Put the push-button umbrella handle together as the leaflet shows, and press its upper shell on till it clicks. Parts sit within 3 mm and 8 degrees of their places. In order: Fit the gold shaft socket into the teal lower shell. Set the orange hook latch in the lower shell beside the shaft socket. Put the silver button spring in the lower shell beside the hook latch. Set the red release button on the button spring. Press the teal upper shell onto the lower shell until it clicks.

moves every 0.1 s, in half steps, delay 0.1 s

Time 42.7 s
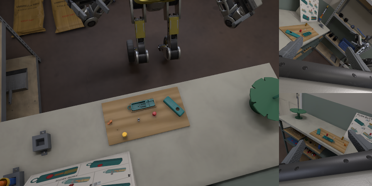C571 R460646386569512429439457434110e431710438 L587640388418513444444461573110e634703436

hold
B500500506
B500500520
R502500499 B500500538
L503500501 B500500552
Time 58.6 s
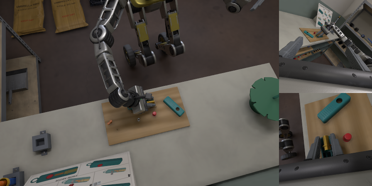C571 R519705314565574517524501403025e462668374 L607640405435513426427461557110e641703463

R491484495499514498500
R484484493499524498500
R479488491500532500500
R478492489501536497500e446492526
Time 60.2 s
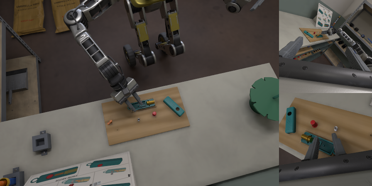C571 R501699305551572452431501428032e433663391 L607640405435513426427461557110e640703463

R476496488497538499500
R476498488499538498500
R476498488499538498500
R476498488500538500500
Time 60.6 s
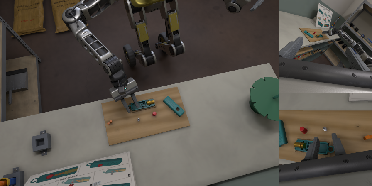C571 R496698303535570438413501451032e431662393 L607640405435513426427461557110e640703463

R478498487500540500500
R478498487500540500500
R476498488497538499500
R476498488497538499500
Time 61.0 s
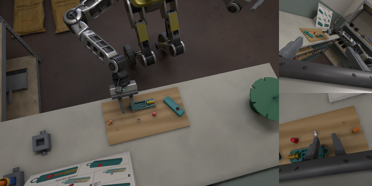C571 R491698300516570430402500478032e433663391 L607640405435513426427461557110e640703463

R476500488500538500500
R478500487500538500500
R476500488498538501500e522500480
R477500490498538501500e524500480
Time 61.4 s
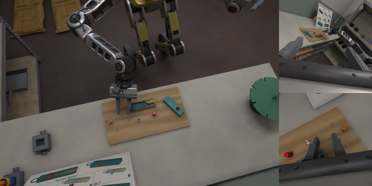C571 R486698297495569428400501507032e436664388 L607640405435513426427461557110e640703463

R477500490498538501500e528504478
R476502488498538501500e532506477
R476500488500538500500e533500476
R478500487501538502500e536502477
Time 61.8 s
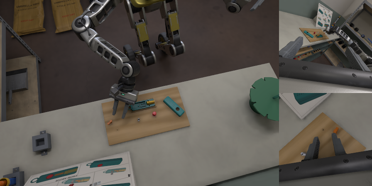C571 R480698295474568432407501536032e442665383 L607640405435513426427461557110e640703463

R478500489499538503500
R477502490498538501500
R476500488498538501500
R478500487498536501500
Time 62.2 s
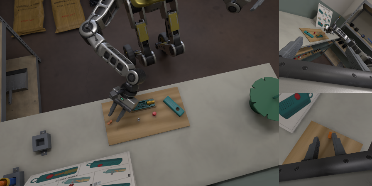C571 R475698292455568442421500562032e450665378 L607640405435513426427461557110e640703463

R480502488499534503500
R481504490501530502500
R487506494500522500500
R492504497500512500500e517494493
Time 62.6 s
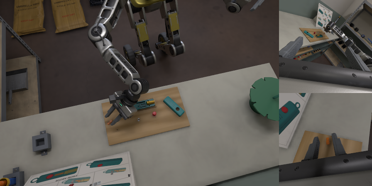C571 R471699290441567455439500579032e460665374 L607640405435513426427461557110e640703463

R497502499500504500500
hold
hold
hold
R500508500500500500490
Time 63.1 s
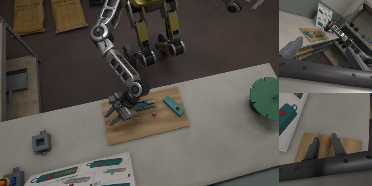C571 R470699290440567457442500581032e462665373 L607640405435513426427461557110e640703463

R500518500
R499526498
R499528498500498500500
R500524500
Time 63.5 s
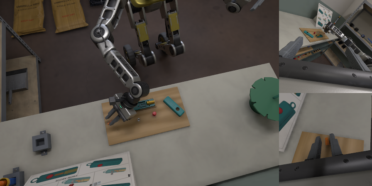C571 R470702290440567457442500581022e463666373 L607640405435513426427461557110e640703463

R500516500
R500506500
hold
R500500500500500500484
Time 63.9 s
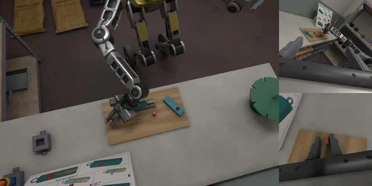C571 R470706290440567456441500581022e462668373 L607640405435513426427461557110e640703463

R500500500
hold
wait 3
R503492503500502500500
R511484506500504500500
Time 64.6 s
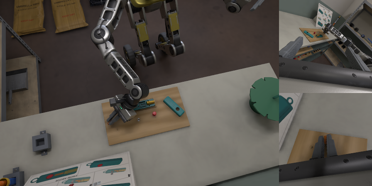C571 R470706290440567456441500581008e462668373 L607640405435513426427461557110e640703463

R533478517500508500500e518480491
R552474529500514500500e528468489
R570476541500520500500e547464483
R581482547500524500500e561464484
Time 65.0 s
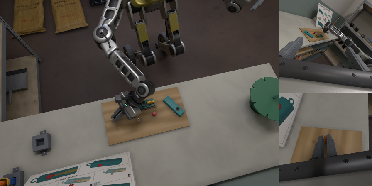C571 R477702293437567460446500584008e466663372 L607640405435513426427461557110e641703463

R585486550500526500500e568470488
R585490550502526499500e574476492
R583496546502524499500e578480495
R575502543500522500500e573490499
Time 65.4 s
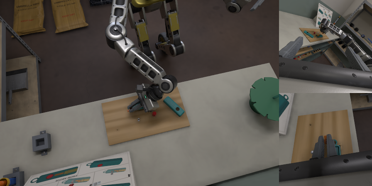C571 R495698304431567473463500593008e481657369 L607640405435513426427461557110e640703463

R554508532500516500500e554500500
R534514521502510499500e534502504
R516514509e517500500
R505510502e506498500
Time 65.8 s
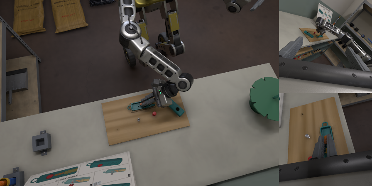C571 R508700311428567482475500597008e493656369 L607640405435513426427461557110e640703463

Re500498500
hold
hold
R500502500498500501500
R500504500
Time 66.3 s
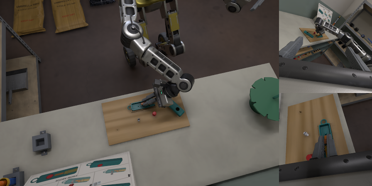C571 R508701312428567482476500597008e494655369 L607640405435513426427461557110e640703463

R500508500496500500500
R500510500
R500508500498500501500
R500508500
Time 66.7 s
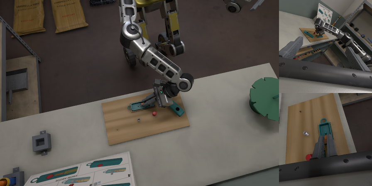C571 R508703312428567480475502597008e493656369 L607640405435513426427461557110e640703463

R500506500
hold
R500506500
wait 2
R500504500
hold
R500500500
R500496500
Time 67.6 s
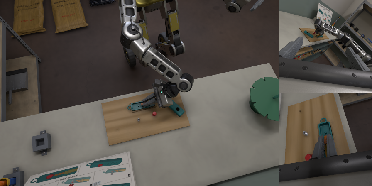C571 R508703312428566480476502597008e494657369 L607640405435513426427461557110e640703463

R500494500
hold
R498498501
hold
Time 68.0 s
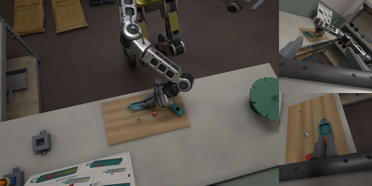C571 R508702312428567480475502597008e494656369 L607640405435513426427461557110e640703463

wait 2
R500502500
R500504500
R500506500
R500506500499500498500
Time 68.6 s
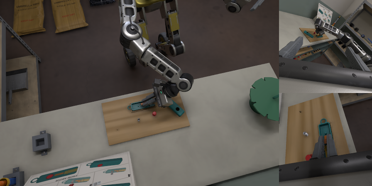C571 R508703312428567480476502597008e493656369 L607640405435513426427461557110e640703463

R500506500
R500506500
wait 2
R500504500
R500502500
R500500500
R500496500
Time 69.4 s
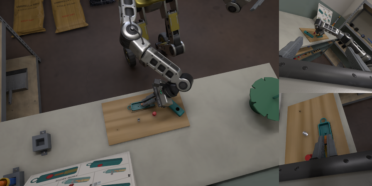C571 R508703312428567480476503597008e493656369 L607640405435513426427461557110e640703463

R500494500
hold
R500498500
hold
